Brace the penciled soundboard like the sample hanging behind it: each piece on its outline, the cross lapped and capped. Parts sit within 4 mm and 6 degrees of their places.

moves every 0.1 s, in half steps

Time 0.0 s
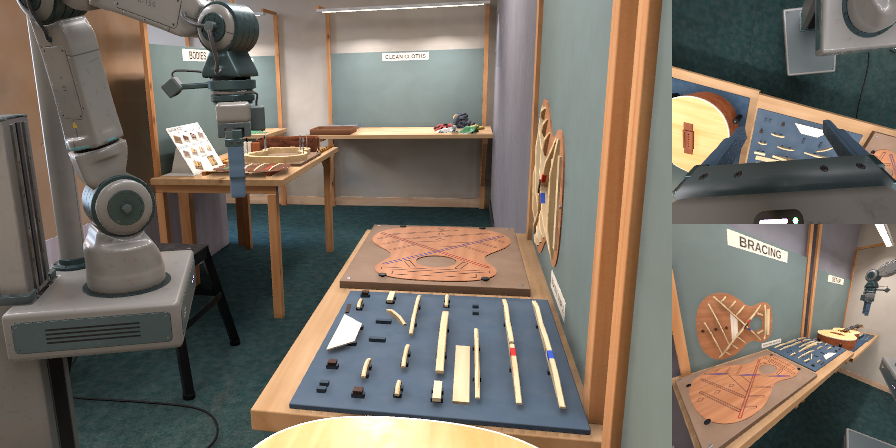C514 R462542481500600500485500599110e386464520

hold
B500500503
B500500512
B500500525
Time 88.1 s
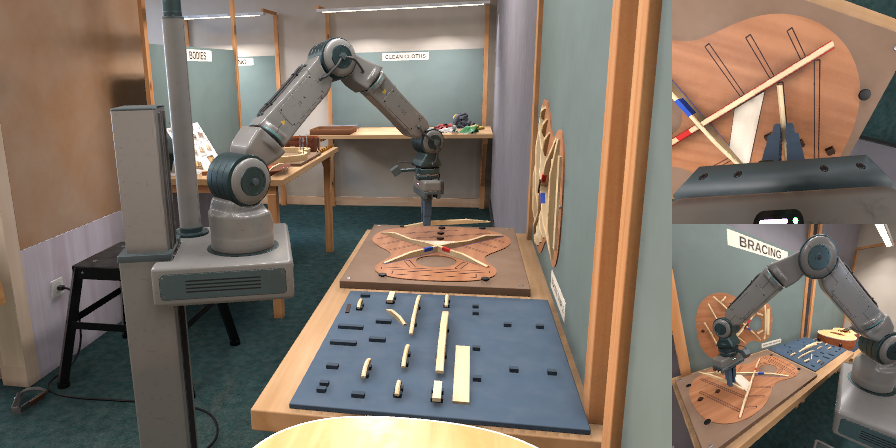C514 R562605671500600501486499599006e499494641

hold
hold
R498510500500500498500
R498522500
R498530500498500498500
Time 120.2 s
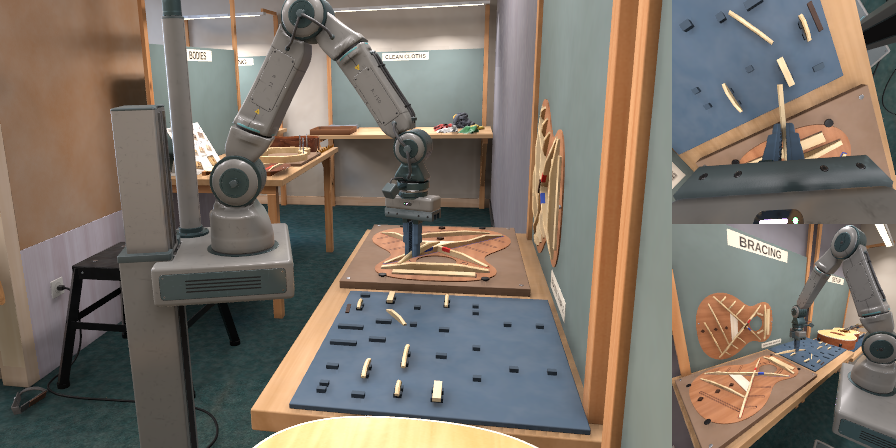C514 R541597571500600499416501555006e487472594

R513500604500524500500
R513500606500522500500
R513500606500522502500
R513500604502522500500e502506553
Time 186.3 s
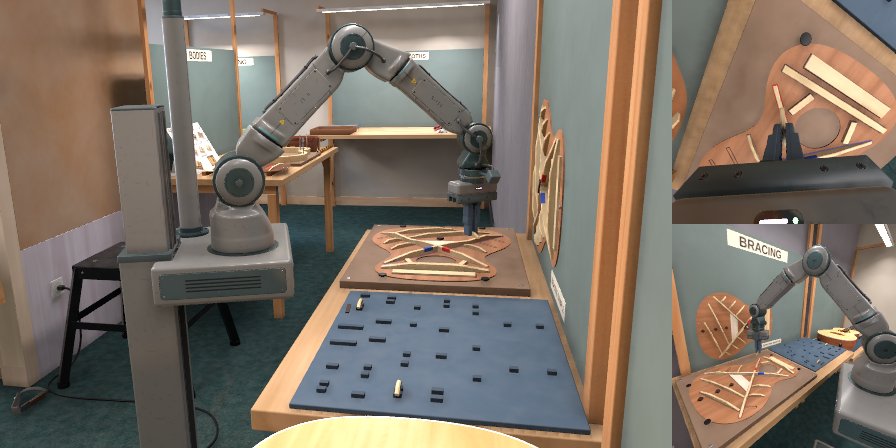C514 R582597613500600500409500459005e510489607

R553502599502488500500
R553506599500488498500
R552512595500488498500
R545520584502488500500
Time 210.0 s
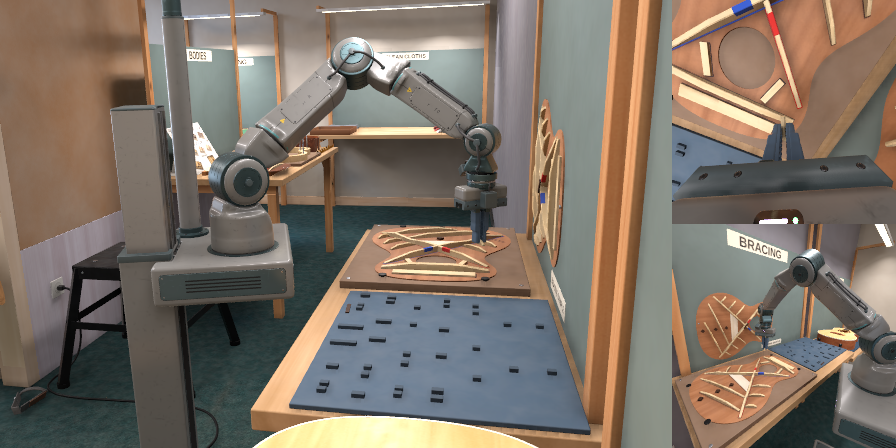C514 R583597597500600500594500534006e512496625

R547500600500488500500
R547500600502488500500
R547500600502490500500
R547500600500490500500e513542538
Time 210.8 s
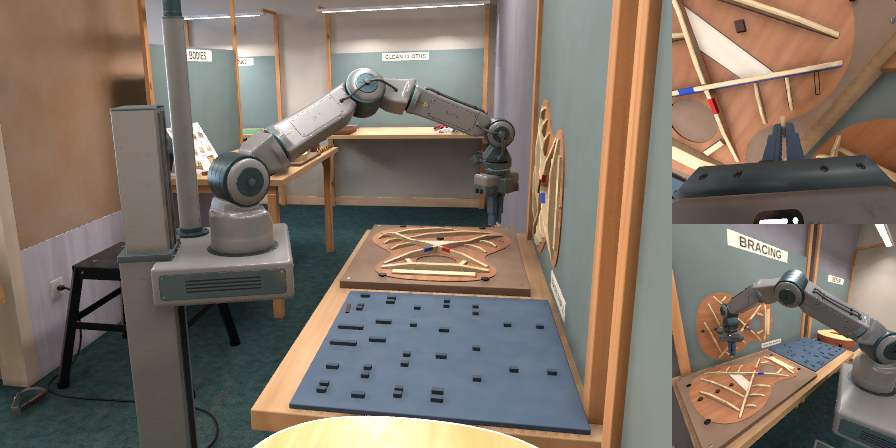C514 R603597641500600500587500549006e518514639

R540522587502490500500
R534526572502492500500
R525526550502494500500
R518522533502496500500
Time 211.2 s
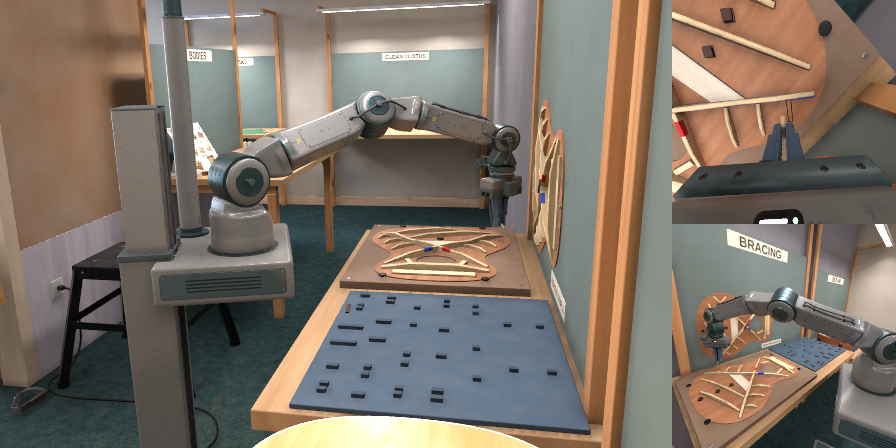C514 R609602655500600501584500554006e523527640

R511516520500496500500
R507510511
hold
hold
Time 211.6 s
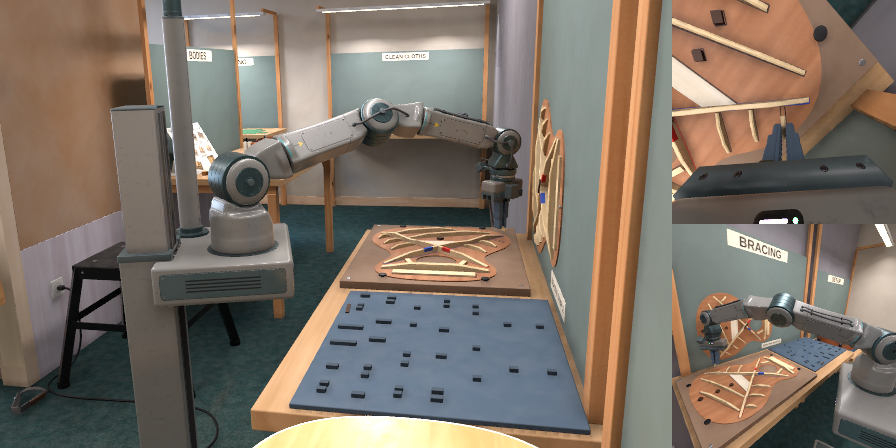C514 R610604657500600500584500555006e525532640

hold
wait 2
R497510503
R495522503498500498500
R497530503
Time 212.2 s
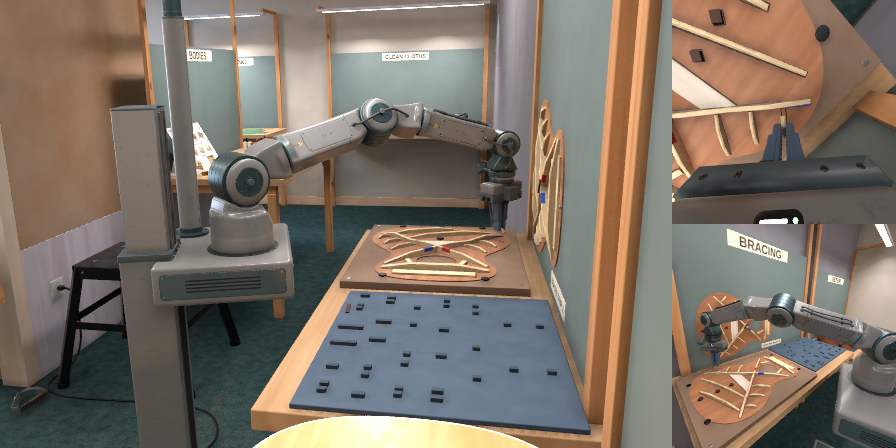C514 R610606657500600500584500555006e525532641

R498528502
R500526500500500498500
R500520500
R500514500
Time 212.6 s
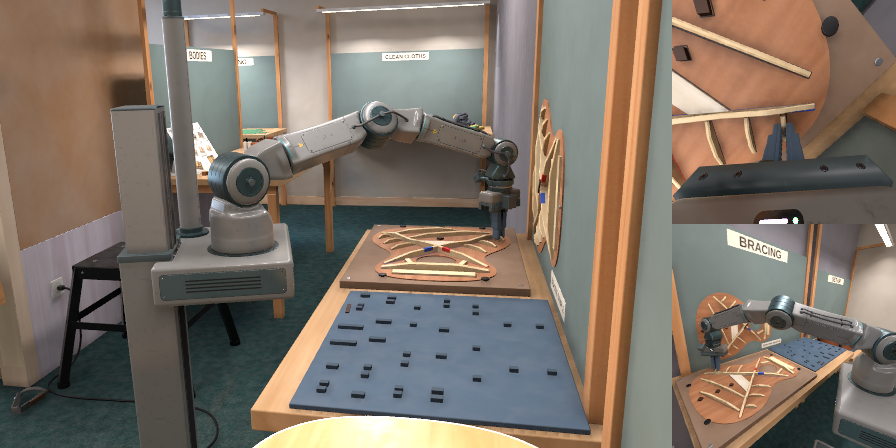C514 R609612657502600499584499555006e525534642

R500510500
hold
hold
R500506500500500502514
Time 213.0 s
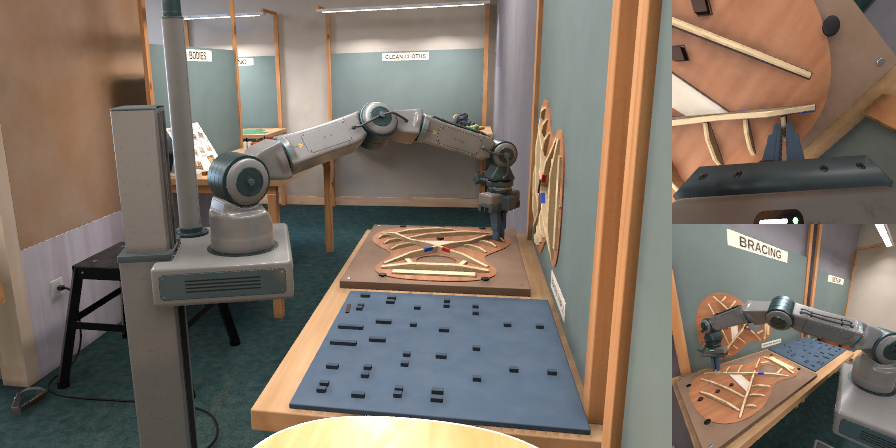C514 R609612658502600499584499555006e525534642

hold
hold
hold
hold
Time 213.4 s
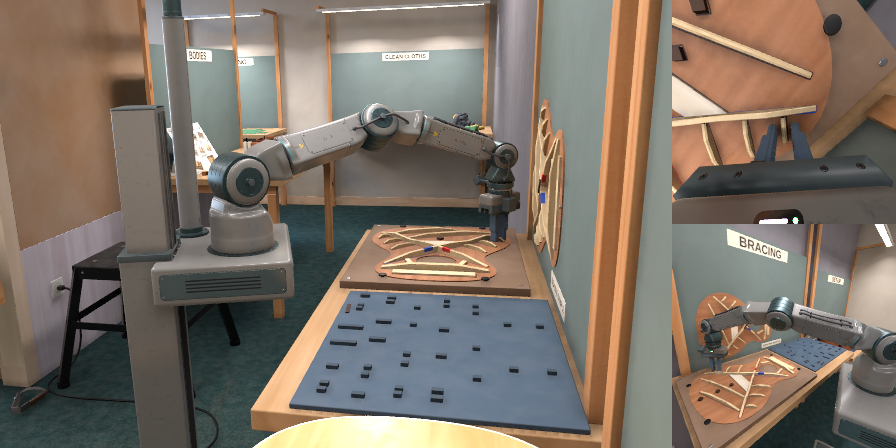C514 R609613658501600499584499555020e525535642

hold
R500480500
R498460498
R490444490500504500500
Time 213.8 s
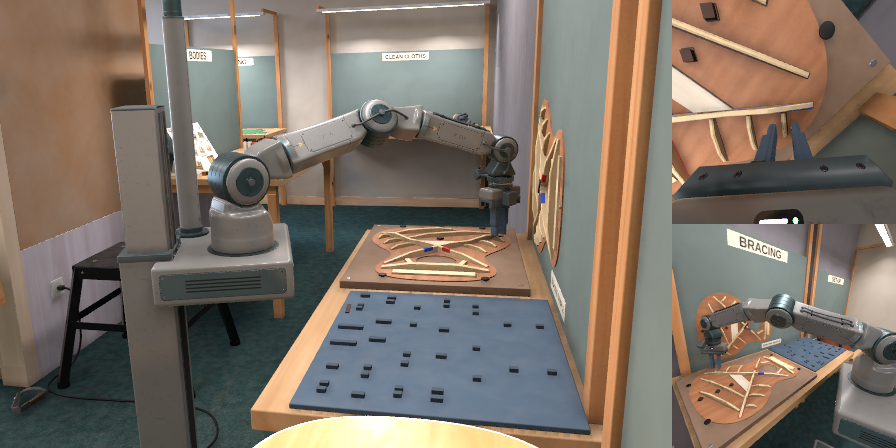C514 R609608657501600499584499555020e525533641

R477442480500506500500
R457448464500508500500e456422516
R441458447500510500500
R428472434500514500500
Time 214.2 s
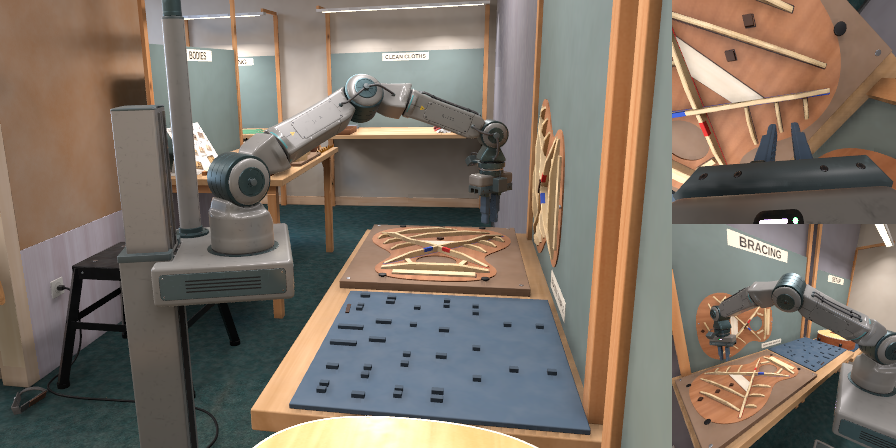C514 R601599650501600500587499550020e516517644

R421482423498514500500
R419492420498514500500
R419496420498514502500
R419500420498512502500
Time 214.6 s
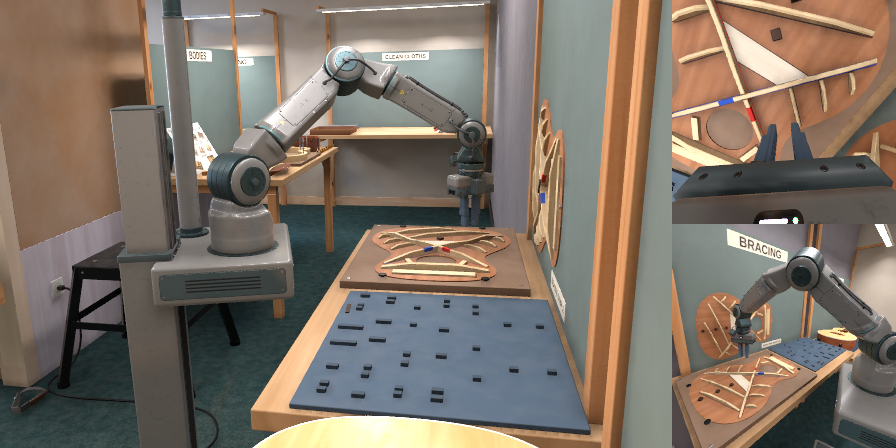C514 R585596634501600500591499541020e506500641

R421500419500512500500
R421500419500514500500e464452477
R421498419498514502500
R423498419498514502500
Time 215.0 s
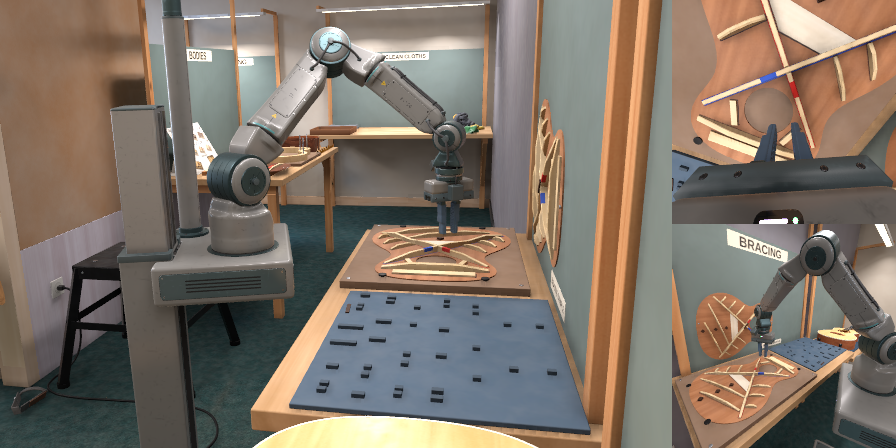C514 R566597614501600500595499530020e498489636

R422500417500514502500
R422500415500514500500
R424500416498514500500
R424498416498514502500
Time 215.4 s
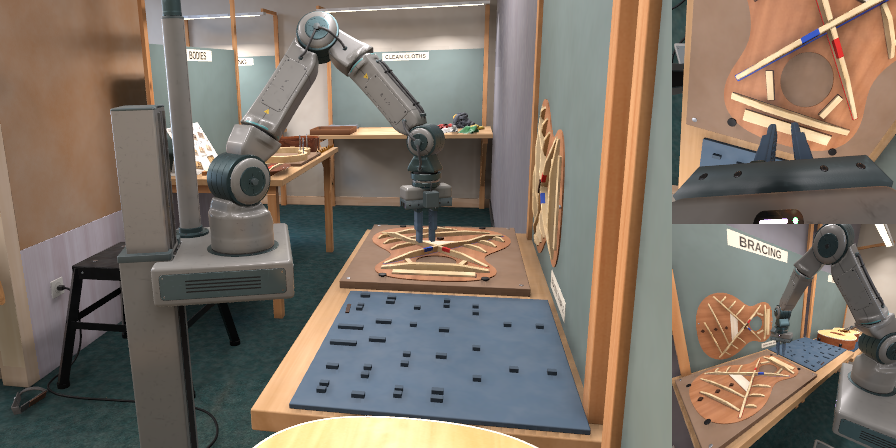C514 R550597596501600500598499520020e492481627

R426500416500514502500
R426500416500514500500
R426500416500514500500e485480460
R426498416500514502500
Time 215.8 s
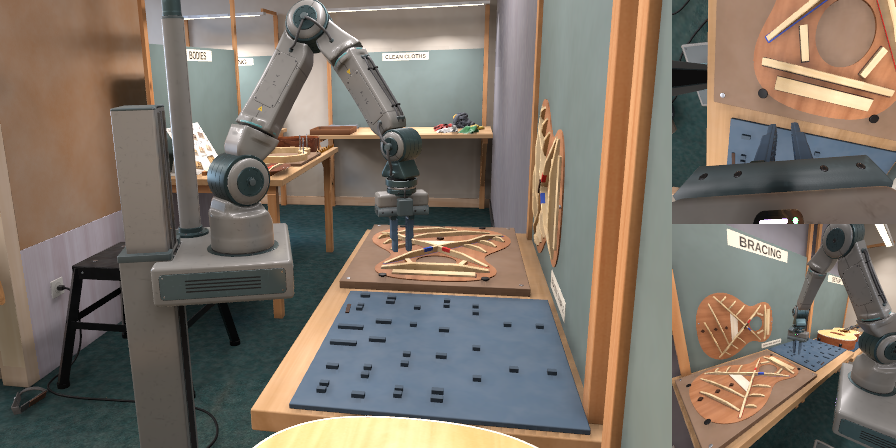C514 R534597578501600501599499510020e488475617

R428500414500514502500
R428500414498514500500
R428500414498514500500
R430504415500514502500
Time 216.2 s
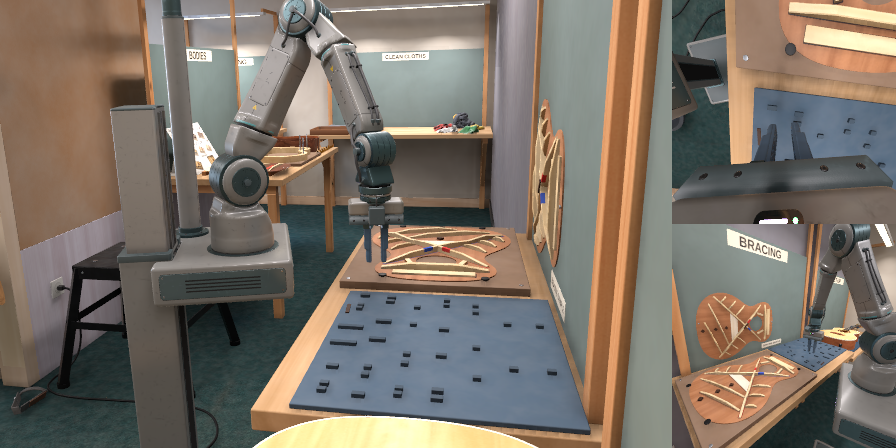C514 R518597559501600500600499500020e486472607

R432510415500514502500
R440516423500512500500
R449520438500510500500
R463520453500508500500
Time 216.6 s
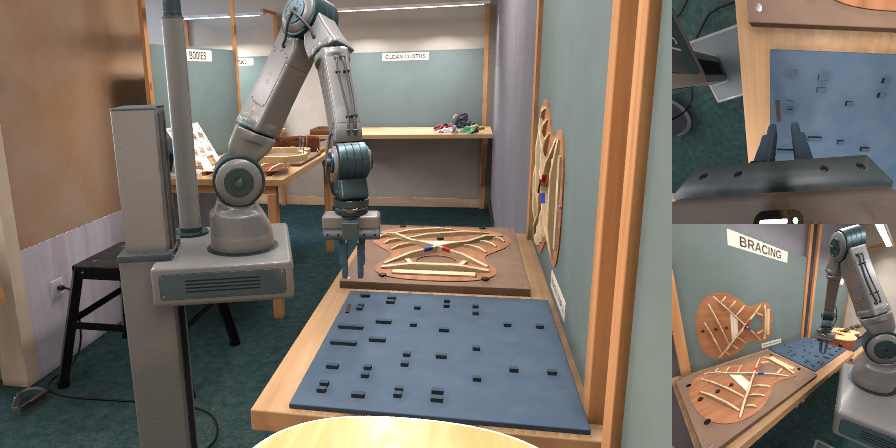C514 R506601544501600501600499491020e488473595

R476518466498506500500
R485514481498504502500
R494508491
R499504496
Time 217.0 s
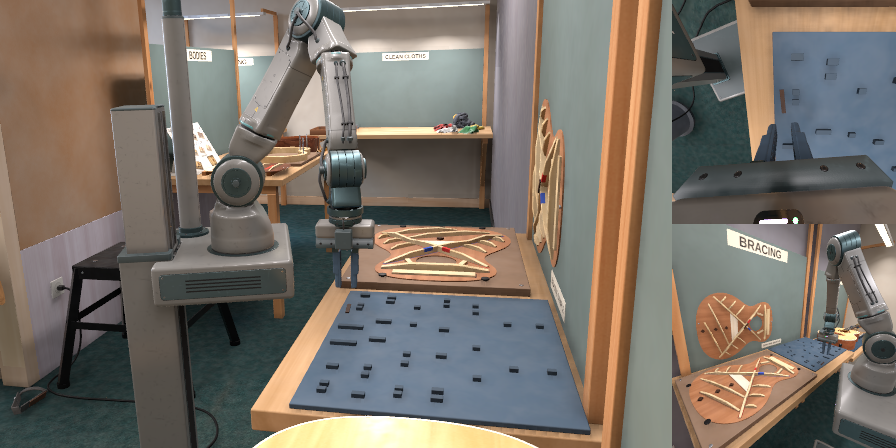C514 R504603540500600501599500489020e492475591

hold
hold
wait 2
R499512504
R500528508500500498500
